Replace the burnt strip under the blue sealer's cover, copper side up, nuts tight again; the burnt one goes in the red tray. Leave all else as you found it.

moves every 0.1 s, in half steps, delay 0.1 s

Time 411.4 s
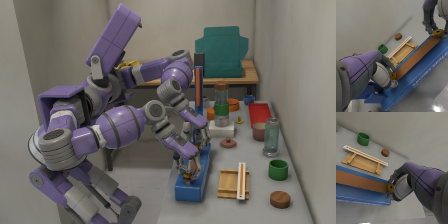C522 R504650485500600501583501444029t516525625i524569626m506569626r490540563e415611462 L514650534500600501414500551029t515475625i524431625m506432626r490460564e506593619

R501498498497536501500 L502498501498534499500i500501500
R498502499499510502500 L499502497499508502500r500500501
R498500499 L501500498
hold
hold
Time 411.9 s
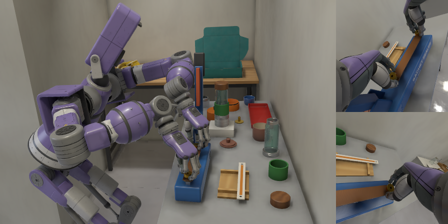C522 R504650485500600500565500424028t516525625i523568626m506568626r490541566e423609464 L515650534500600500430500571028t515475625i524432625m506432626r490460566e508595627

hold
R500500500500498500500t499504500i500496500m500496500 L500500500500498500500t500495500i500503500m500504500
R500500500500496500500t499506500i500494500m500494500 L500500500500496500500t500493500i500505500m500506500
R500500500500492500500i500494500m500494500 L498500499500492500500
R501500498500486500500t500500499i500494500m500494500 L500500500500486500500t500499499i500505500m500506499
R500500500500476500500t500506499i500497499m500497499 L500500500500476500500t500495499i499501500m500503499
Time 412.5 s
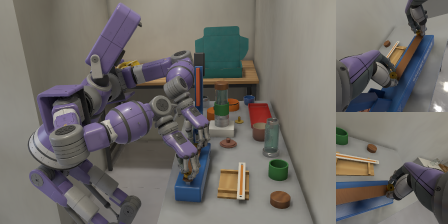C522 R504649485500600500568500426022t515527625i524565626m506564626r490541566e423609464 L515650534500600500427500569022t515472625i524436625m506435626r490460566e508595626

R500502500500462500500t501512497i499495498m500496498r500500498 L500500500500462500500t501489497i499503499m500505498r500500499
R499502502502434501500t501518495i499493497m500495496r500500497 L500500500500436500500t502483495i499505498m500507497r500500497
R499500502502410501500t501515496i499494498m500496498 L500500500500410500500t502482495i499506498m499508497e481480420
R500500500500400500500t500511497r500500497 L501500498503400499500i499507498m499509496r500500497
R500500500500398500500t500513497i499492498m500494498r500500497 L500500500503398499500r500500497
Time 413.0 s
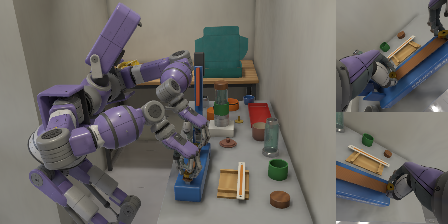C522 R504650485499600500595501467019t516529624i524564626m506563625r490541563e413611461 L515650534500600500403500526020t515471625i524437625m506436626r490460564e506593615

R500500500501398498500t500514496m499493497e492500498 L500500500500398500500e467498411
R500500500501400498500r500500497 L500500500500398500500r500500497
R498500499500398500500 L500500500501398498500e463514423
R500500500500398500500r500501497 L500500500501402498500r500499497
R499500502501430498500 L497498501500434500500e474508455
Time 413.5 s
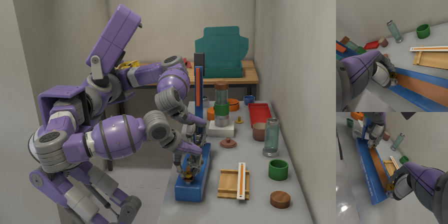C522 R504650485499600500582500557019t516530624i524564626m506563625r490541559e414613462 L515650534500600500423500436020t515471625i524437625m506436626r490460559e497594592

R499500502501470498500 L497498501500472500500
Rt500512497m501494498r500501499 Lr500499498
Rt499509498i498493498m501496499 L500500500
Rt500508498i499494498 Lt501487496i498507498m500507497
R498500499499504502500t500504499i500498499m499498499 L500500500500506500500t500494499i499503499m500503499r500500501
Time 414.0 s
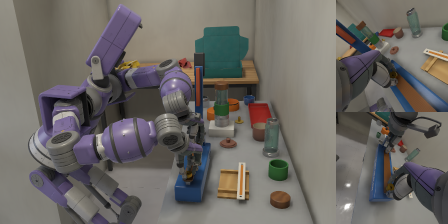C522 R504650485500600501560499580019t515529624i524564626m506563625r490542556e420614463 L515650534500600500447500415019t515470625i524436625m506436625r490458556e494595586

R498500499499508502500t501500500i501500500m499500500r500499501 L500500500500510500500t500501500i500499500m500499500r500501501
R498500499500522500500t500499500i500501500m499501500 L500500500500522500500t500501500
R498500499500538500500t500498500i500502500m500501500 L500500500500538500500t500501500i500498500m500498500
R498500499498564499500t500498500i499503500m500502500 L500500500500564500500t500502500i500498500m500498500e525492542
R500500500498586499500t501497500i500503500m500503499 L500500500499586502500t500503500i500496500m500496500
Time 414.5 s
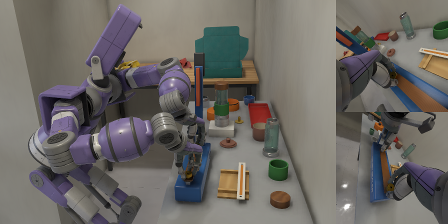C522 R504650485500600501572500569023t515527625i525566626m505565626r490541557e417614462 L515650534500600501433501426023t516472625i524434626m506434626r490459557e495594589

R500498500500596500500t501498500i500502500 L502500501499596502500i500498500m500497500e533482576
R501500503500594500500 L502500501498594499500m500499500r500500502
R502500501500600500500r500499504e506488501 L500500500500598500500r500501505
R502498501501602498500t499500500i499500500m501500500r500499506 L500498500499600502500r500501506
R502498501501604498500 L500500500499604502500r500501506
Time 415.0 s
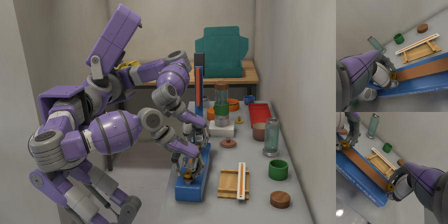C522 R504650485499600500600501491029t516525625i525569626m505568625r490541558e410611461 L515650534500600501400500503029t515475625i524431626m506431626r490459559e503591608

R501500498500606500500r500500505e571488514 L502502501499604502500m501500500r500500504
R501500498500586500500 L502500501500582500500
R502498501498542499500 L502498501498538499500t500499500
Lr500500501
L500502500499500502500
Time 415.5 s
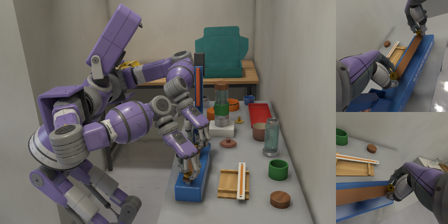C522 R504649485501600500566500424029t515525625i524569626m506568625r490540565e423609464 L515649534501600500429500571029t515475625i524431626m507431626r490460565e508596627

hold
L502500501
Rt500506500i500493500m500495501 Lt499494500i499506500m500506500
R498500499499498502500m500495501 L500500500500498500500
R500500500500494500500t500503500i500493500m500495500 L500500500500494500500t500498500i500506500m500506500
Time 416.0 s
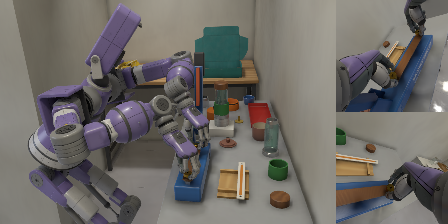C522 R504649485501600500565500424027t515526625i524568626m506567625r490540566e423609464 L515650534500600500429500571026t515474625i524432626m507432626r490460566e508596627

R501502498502488501500t500500499i500498499m500493499 L501500498500488500500m500501499
R501502498502480501500t500506498i500495498m500497498 L501500498500480500500t501491498i500503499m499504498r500500499
R500500500500472500500t501513497i499494498m500496498r500500498 L500500500500472500500t501485496i499505498m499506497r500500497
R499500502500450500500t501515497r500500497 L498500499502452501500t502480494i499506497m499507497e491482457
R499500502500420500500t500513497i499494499 L500500500502422501500r500500497
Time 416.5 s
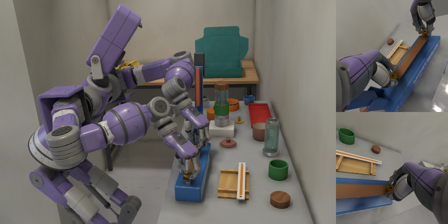C522 R504650485500600500576500435021t515527624i524563626m506562625r490540565e420609463 L515650534500600500420500559021t514472625i524437625m506436625r490460565e508595624

R498500499501404498500i499493498r500500497 L501500498501402498500t503483495r500500497
R500500500501398498500t500512497i499491498m500495498r500500497 L501500498501396498500i498507498e474492408
R500500500500398500500t500514496i498490497m500493497 L500500500501398498500r500500497
R500500500500400500500r500500497e506500501 L500500500501402498500e466500417
R500500500500404500500i498490497 L500500500500404500500r500499497
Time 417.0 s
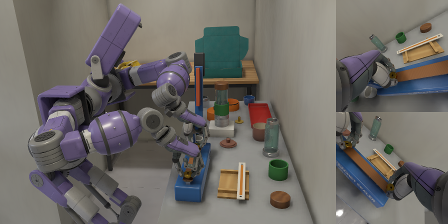C522 R504650485500600500599500514019t515529624i525564626m506563625r490540560e410612461 L515650534500600500402500479019t515471625i524437625m506436625r490460560e502593603

R498500499500398500500t501515496r500501497 L500500500500398500500e464518425
R498500499500408500500 L500500500502408501500e463512436
R500500500501446498500 L500498500501448498500t501484495r500499498
R500500500500482500500t500514496r500501499 L500498500501484498500
hold
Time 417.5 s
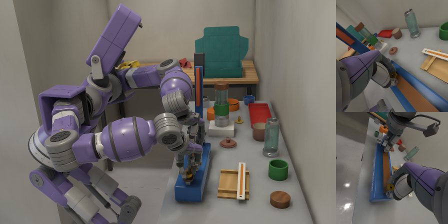C522 R504650485500600501561499579019t516529624i525564626m507563625r490541557e420613463 L515650534500600500445500416019t515470625i524437625m506436625r490459557e494595586

Lr500499499
Rt500509498i499493498m500496499 L500500500500502500500t501490498i499505499m500505499r500499500
R498500499500504500500t500502500i500498500m500499500 L500500500500506500500t500498500i500501500m500501500r500500501
R498500499500512500500t500499500i500501500m500501500 L500500500500514500500t500501500i500499500m500499500r500501501
R498500499500528500500t500499500i500501500m500501500 L500500500499528502500t500501500i500499500m500498500r500501500
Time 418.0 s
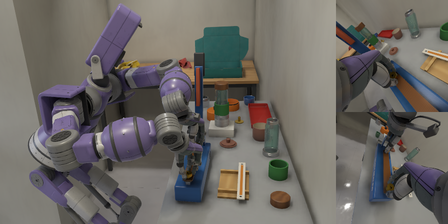C522 R504649485500600501562500579021t516528625i525564626m507564626r490542556e420613463 L515650534500600501443501418021t515472625i524436625m506436625r490458556e494595586

R498500499500548500500t500498499i499502499m500502499 L500500500499546502500t500502500i500498500m500498500
R498500499499574502500t500498500i499502500m500502500 L500500500500572500500t500502500i500497500m500497500e529492553
R500500500499592502500t500497500i499503500m500503500 L500500500498592499500t500503500e532482568
R499500502500596500500t500498500i500503500m500502500 L500500500498594499500t500502500i500499500
R499500502501598498500 L500500500500598500500r500501504
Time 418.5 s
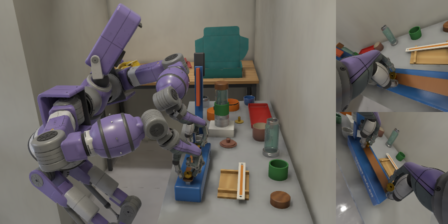C522 R504650485499600500596501529028t515525624i524568626m507568626r490542556e411611461 L515650534500600500406500465028t515475625i524432625m506432625r490458556e499592597

R502500501501600498500r500499504 L500500500501600503500r500501505
R503498499500604500500i500500499r500498506e540488505 L500500500499602502500i500499500m501500500r500500507
R502498501500606500500t500501500i499499499r500498507 L500500500499604502500r500501506
R502498501498602499500r500499506 L501500503500600500500e518522583
R503498499498568499500 L502498501498566499500
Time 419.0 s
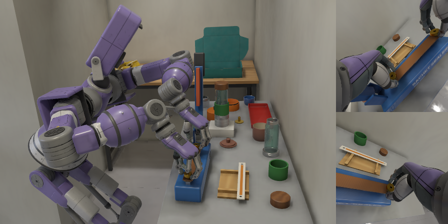C522 R504649485500600501580500440029t515525624i524569625m507568625r490540563e416609462 L515650534500600501417500556029t515475625i524432625m506432625r490460564e507594620

R501500498499528502500 Lr500500501
R498504499
L501500498499500502500
hold
R500500500
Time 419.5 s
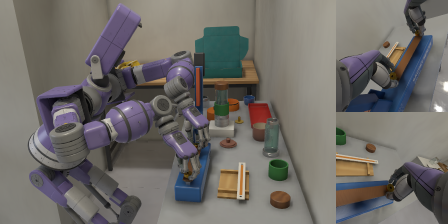C522 R504649485500600500565500424028t515525624i523569625m507568625r490540566e423607464 L515650534500600500430500571029t515475625i524432625m507432625r490460566e508596627

Rt500502500i500499500m500498500 Lt500496500i500502500m500503500
R500500500500498500500t500504500i500496500m500495500 L500500500500498500500t500493500i500505500m500505500
R500500500500496500500t500505500 L500500500500496500500i500505500m500505500
R500500500500492500500t499499500i500496500m500495500 L500500500500492500500t500499499i500505500m500506500
R501500498500486500500i500496501m500499500 L500500500500486500500i500505500m500501500
